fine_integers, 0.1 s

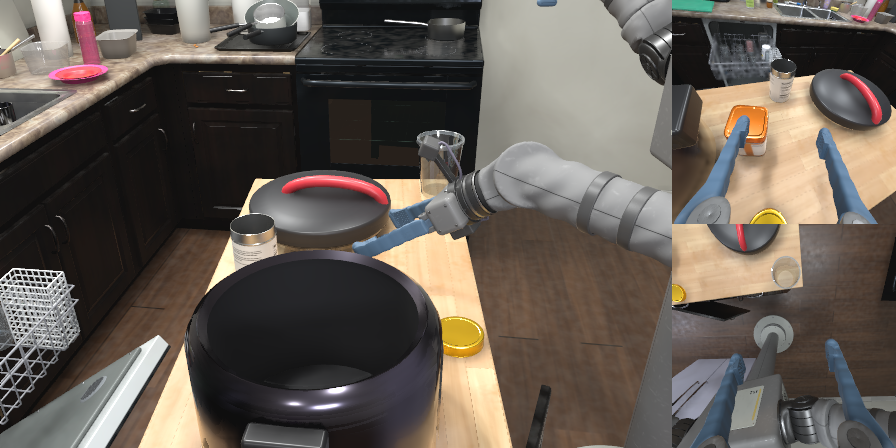R 340 -240 1340, 0 0 -100, -10 -100 0, 124. L 690 160 1060, 68 -46 -56, -56 -83 -1, 105. Camera 803 997 1543, -4 -88 -48, -100 7 -3
33984,-24022,133991,-31357,1530,13,12400,69007,15995,105998,24473,-7590,12931,10482

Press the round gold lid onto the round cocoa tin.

33961,-24000,133979,-31378,1529,4,12400,63698,19543,105487,24014,-8347,12564,10482
